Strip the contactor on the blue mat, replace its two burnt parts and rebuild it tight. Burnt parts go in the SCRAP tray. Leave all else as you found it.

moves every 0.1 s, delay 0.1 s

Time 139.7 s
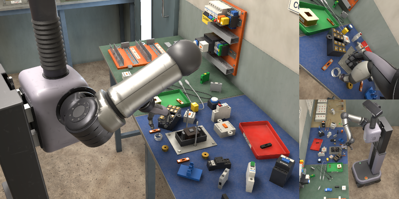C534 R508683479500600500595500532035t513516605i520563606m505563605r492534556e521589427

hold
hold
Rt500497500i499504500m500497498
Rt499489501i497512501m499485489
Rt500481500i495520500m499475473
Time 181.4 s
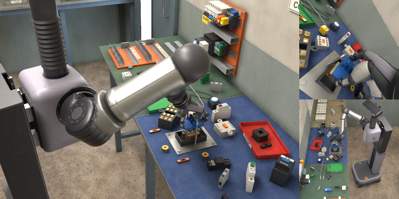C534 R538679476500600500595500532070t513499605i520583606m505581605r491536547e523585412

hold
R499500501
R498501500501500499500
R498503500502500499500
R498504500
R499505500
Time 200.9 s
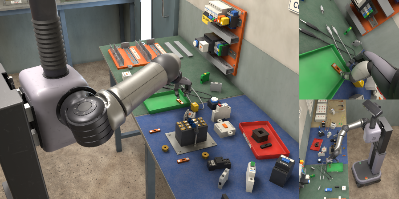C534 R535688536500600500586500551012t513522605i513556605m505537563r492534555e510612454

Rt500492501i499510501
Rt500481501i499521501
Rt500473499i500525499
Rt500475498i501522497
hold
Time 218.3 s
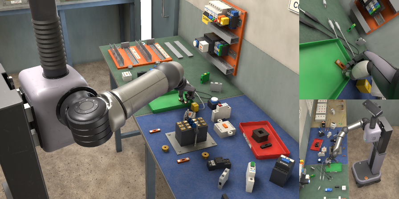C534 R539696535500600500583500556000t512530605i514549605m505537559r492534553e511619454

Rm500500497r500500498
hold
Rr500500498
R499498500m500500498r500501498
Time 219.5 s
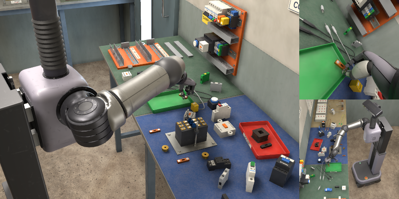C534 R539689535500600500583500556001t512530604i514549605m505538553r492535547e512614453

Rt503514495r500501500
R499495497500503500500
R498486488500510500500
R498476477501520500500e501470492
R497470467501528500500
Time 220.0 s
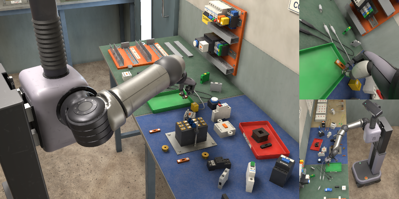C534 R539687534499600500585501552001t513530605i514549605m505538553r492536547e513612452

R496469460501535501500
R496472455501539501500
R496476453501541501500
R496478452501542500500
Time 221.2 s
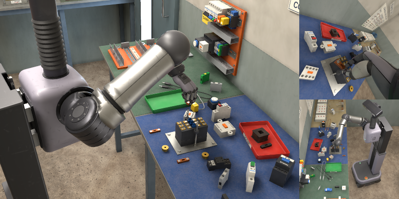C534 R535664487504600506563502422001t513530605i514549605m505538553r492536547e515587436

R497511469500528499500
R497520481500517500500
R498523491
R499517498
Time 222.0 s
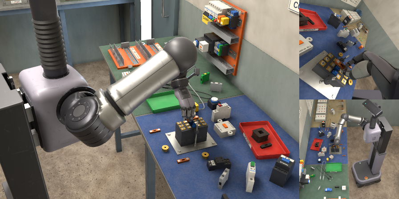C534 R535672475506600504529502404001t513530605i514549605m505538553r492536547e519590432

hold
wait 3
R498500501
R498501501500499500500
R498503501
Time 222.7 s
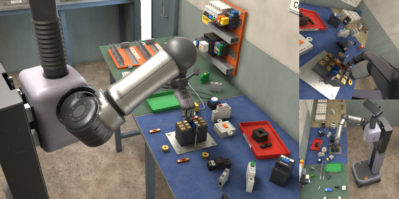C534 R534672475506600504529502404001t514530605i514549605m505538553r492536547e519590433

R499504500
R499505500
R499506500
R499506500
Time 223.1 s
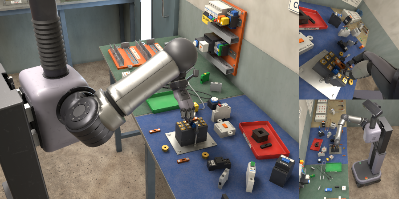C534 R534674475506600504530502404001t514530605i514549605m505538553r492536547e519591433

R499506500
R499504500
hold
hold
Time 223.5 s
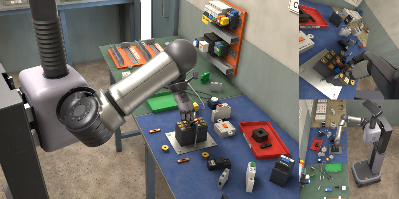C534 R534676475506600504530502405001t514530605i514549605m505538553r492536547e519592434

Rt502512496i501489496
Rt501505499i500495499
Rt500499500i500501500
Rt500498500i500502500
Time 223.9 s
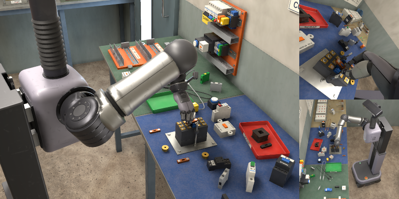C534 R534676475506600504530502404002t514529605i514550606m505538553r492536547e519592434

Rt500497500i500503500
Rt500496500i500504500
Rt500495500i500505500m500499504r500499503
Ri499503500m500500505r500499504
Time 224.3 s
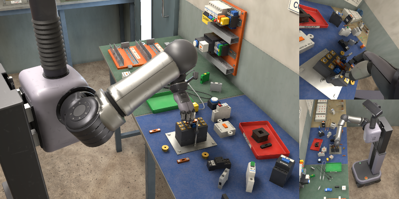C534 R534676475506600504530502404008t513525605i514553606m505538553r492536547e519592434

Rt499498500m500500505r500499504
Rm500500503r500499504
Rm500500502r500499504
Rm500500502r500499504
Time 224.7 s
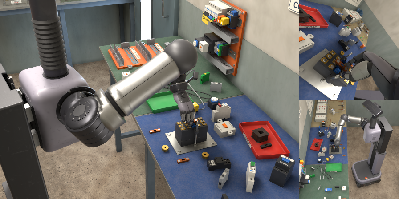C534 R534676475506600504530502404011t513522605i513556606m505537558r492535552e519592434

hold
Rm500500502
hold
Rm500500502
R499499500
R499491500
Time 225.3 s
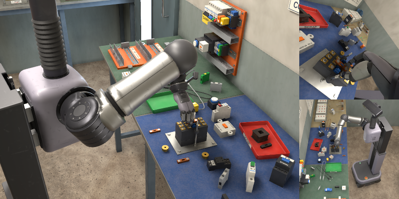C534 R534676475506600504530502404012t513522605i513556606m506537561r492534556e519592434

R499480500
R499472500
R499469500
R499477500
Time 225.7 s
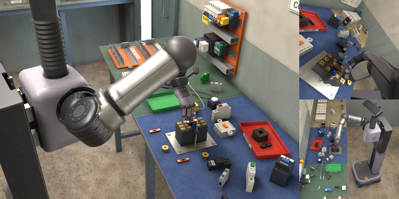C534 R534670475506600504530502405012t513522605i513556606m506537562r492534556e519589432

R499487500
hold
hold
hold
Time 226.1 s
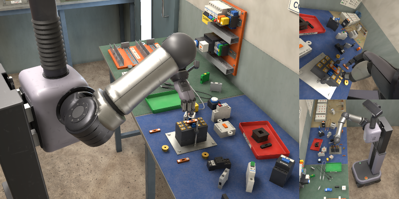C534 R534665475506600504530502404012t513522605i513556606m506537562r492534556e518586430

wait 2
Rt500498500i499504500
Rt500489501i499513501
Rt500478501i500524501
Rt500472499i500527498m500499501
Rt500477497i501520497
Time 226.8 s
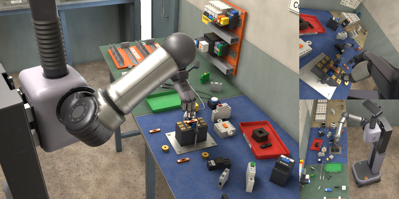C534 R534665475506600504530502404029t512512606i512569607m506537562r492534556e518586430

hold
hold
hold
R499498495499491503500t500502500i500495501e499494495
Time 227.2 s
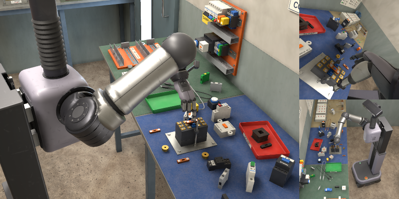C534 R534665475506600504530502404060t512490603i513589604m506536563r492534556e518586431

R498498489497481505500t500508501i499488497
R497504482495470507500t501512497i500484490
R496512478494464508500t500514490i500488487
R495519477492461509500t500511488i500497494
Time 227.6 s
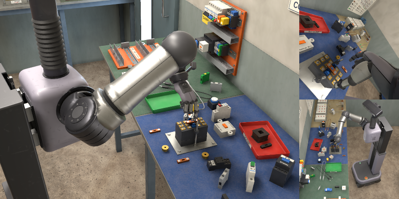C534 R534665472500600502548501412046t513497604i512575601m506536563r492534556e518584427

R495523477491460509500t500505494i500500499
R495525477490460507500t500502501i501495498m500500498r500500499
R494526477490460506500t500500499i500499500m500500499r500499500
R494526477489459504500t500503498i500498500r500500499
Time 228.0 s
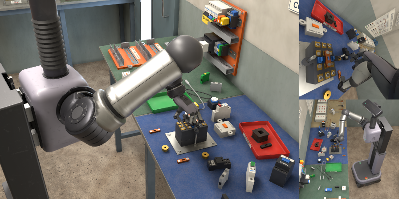C534 R532673463492599489584501446033t513508595i513570594m506536562r492534555e520584420

R493526477488459503500t500506497i500496500m500500498r500500498
R493527477488460501500t500507499i501493499m500500497
R492527478488461500500t500498498i500502498m500500501r500500501
R493526481490466499500
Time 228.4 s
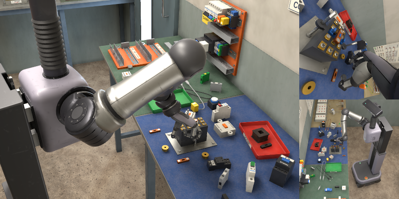C534 R530683453498596471600500494025t513513593i513565593m506536560r492534554e522585418

R494523484492472498500t500495499
R496515490495483498500
R498507496498492499500
hold
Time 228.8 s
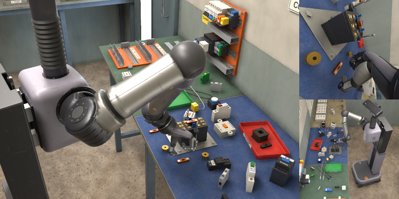C534 R529691447512592463595500530032t513509591i513570592m506536562r492534555e522587420

hold
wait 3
R500500501
hold
hold
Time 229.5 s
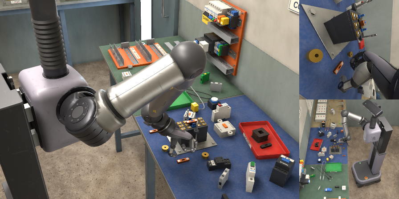C534 R529692447512592463595500532032t513508592i513570592m506536562r492534555e523588420

hold
R499508501
R499517501
R499522501
R499520501
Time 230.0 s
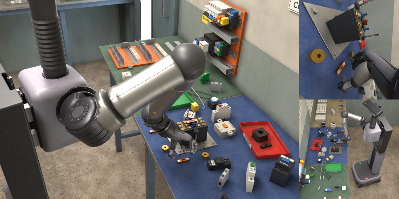C534 R529695447512592463595500532032t513508592i513570592m506536562r492534555e523590422

R499512501
hold
hold
hold
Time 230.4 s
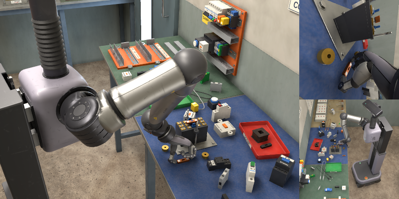C534 R529700447513592463595500532032t512509591i513570592m506536562r492534555e524594425

R500501500t501505499i500495500
hold
Ri501495500
R499501500t501504500i501495500
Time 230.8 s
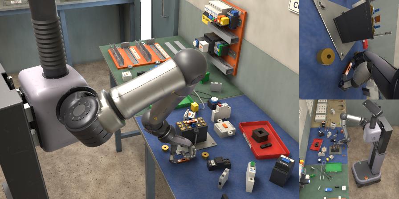C534 R529700447513592463595500532027t513512590i513567591m506536562r492534555e524594425

Rt500502500i500497500e502503497
Rt500505500i501495499m500500498r500500498
Rt500507499i501493498m500500497
Rr500500497
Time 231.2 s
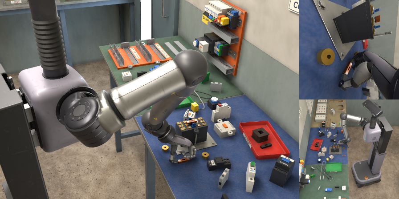C534 R529700447513592463595499531025t513513590i513566591m506536561r492534554e525595424

Rt501507499i501492499m500500497
Rt501507499m500500497r500500498
Rr500500498
Rm500500497r500500498
hold
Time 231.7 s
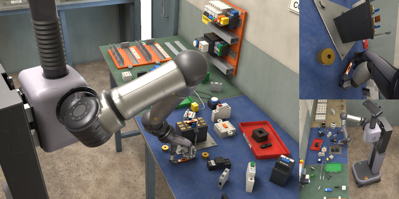C534 R529700447513592463595500532025t513514590i513565591m506536556r492534551e525595424

Rm500500497r500500498
R499495500
R499485500
R501470504m500501499r500501499
R502456508t501505499i501495499r500501499
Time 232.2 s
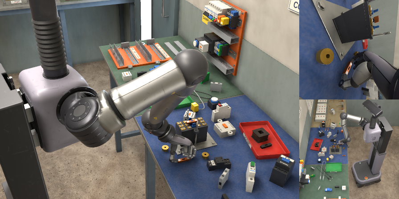C534 R529698447513592463595500532025t513514591i513565591m506536554r492534549e524594423

R505448514t500503499i500497499r500501499
R507445520m500500501r500501500
R509448524m500500502e484472482
R510453525i501495499
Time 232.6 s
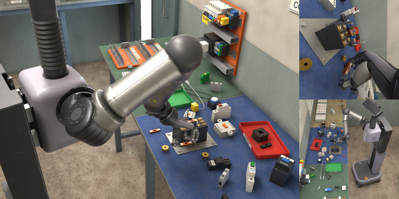C534 R531681451513592463595500532025t513514590i513566591m506537553r492535548e519581417

R512464528500499500500t500504500i501494499
R515479534t500505499m500500499
R516494536i501493498r500501499
R514504534t501507499i501493498
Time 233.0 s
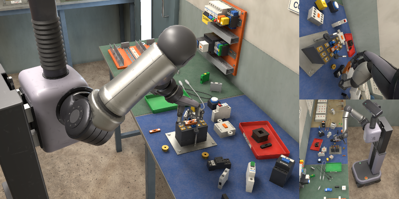C534 R536668461513592463595500532025t513513591i513566592m506537555r492535548e515575415

R510514525i501492498m500501499
R505523514
R502523506t500506499i501494499
R500514501t499504499i500497499
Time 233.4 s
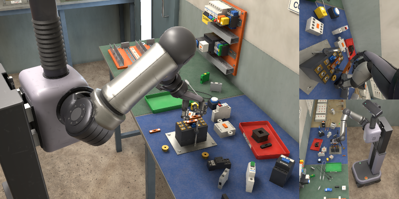C534 R540672471513592463595500532026t514513591i513565591m506538553r492536547e516580423

R499505500t500503499m500499501
Rr500499501
Rt500504499
Ri501495499
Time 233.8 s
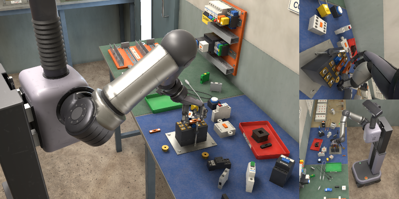C534 R540676472513592463595500532026t513514590i513566591m506537554r492536547e517582425

R499499500500499500500t500505499i501493498
R498498500500498500500t500506499m500500499r500501499
R497498500500498500500t500507499i501492498
hold
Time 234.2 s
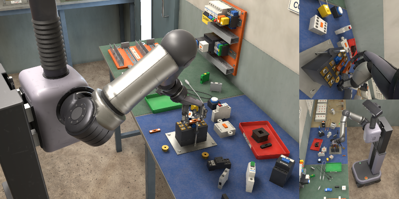C534 R540676471513592463594500533025t513514590i513566591m506537554r492536548e517582425

hold
Rm500501500
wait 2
R499500500
R499501500500499500500
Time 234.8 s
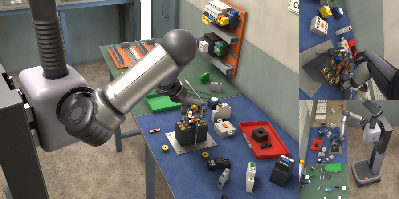C534 R540675471513592463594500534025t513514590i513565591m506538553r492536547e517582425

R499503500
R499504500
R499505500
R499506501
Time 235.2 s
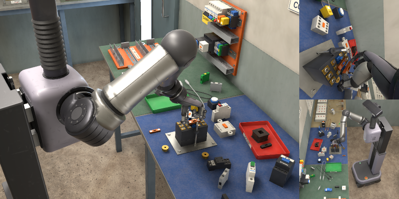C534 R540676471514592463594500535025t513514590i513565591m506538553r492536547e517582425

R499506501
R499506500
hold
hold
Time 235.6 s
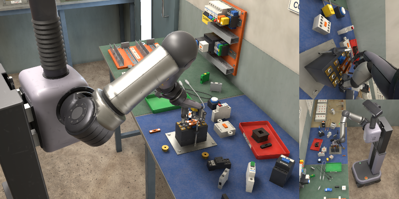C534 R540679472514592463594500535025t513514590i513565591m506538553r492536547e518584426

R499500500
hold
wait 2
R500499500t501505499i501494499
Rt500502500i500498500
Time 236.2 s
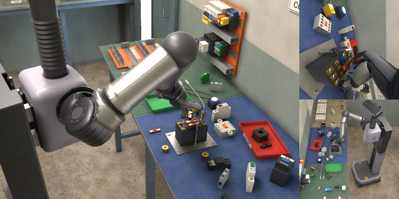C534 R540679471514592463594500535025t513514590i513565591m506538553r492536547e518584427

Rt500499500i500501500
R499499501t499498500i500502500
Rt499497501i500503500
Rt500497501
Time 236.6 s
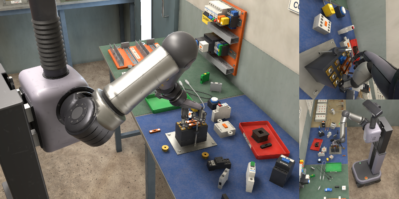C534 R540679471514592463594500535028t513512591i513568591m506538553r492536547e518584426

R499499500
Rt500498500m500499504r500498503
Ri500501501m500498506r500499504
Rt500499500m500499506r500499504
R499499500m500500505r500499505
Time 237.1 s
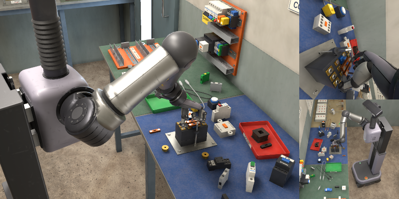C534 R540679471514592463594500535032t512509591i513570591m506537556r492535550e518584426

hold
Rm500500502r500499503
hold
Rm500500501r500500501
hold
R499496500
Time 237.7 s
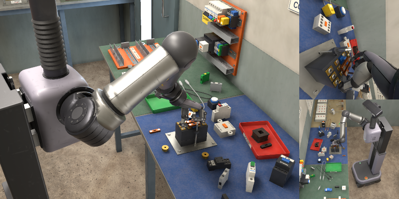C534 R540679471514592463594500535032t513509591i513570592m506537562r492534555e518584426

R499491500
R495483501501500500500
R488475504503500501500
R478473510506501502500
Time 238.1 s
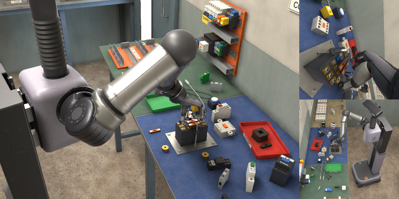C534 R539675472514592464594500535032t513509591i513570592m506537562r492534555e517582425

R466476515510501504500
R458486519513501505500
R457499519513502505500
R459514518512502505500
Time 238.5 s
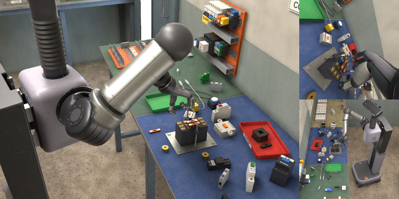C534 R527668477509597476594500534032t513509591i513570592m506537562r492534555e514577422

R462528517512501504500
R464538517511501504500
R465543516511501504500
R469543514510501504500e504532531
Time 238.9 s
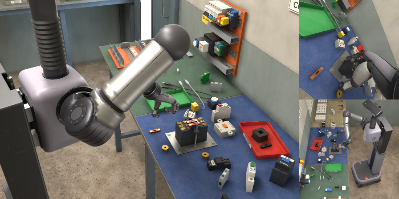C534 R513679484504599490595500532032t513509591i513570592m506537562r492534555e514581431

R475538511508501503500
R484528507506501502500
R491515503
hold
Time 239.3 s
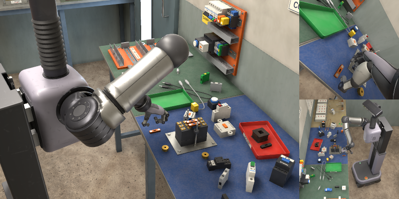C534 R505691488500600500595500531032t513509591i513570592m506537562r492534555e514591441

hold
hold
R500509500500499500500
R500518500
R500522500
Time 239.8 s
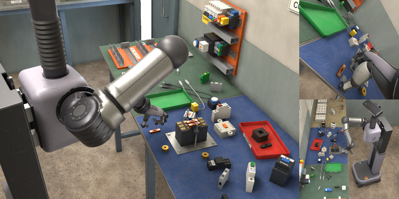C534 R505693488500600500595500531032t513509591i513570592m506537562r492534555e515593442

R499520500500499500500
R499512500
R499505500
hold
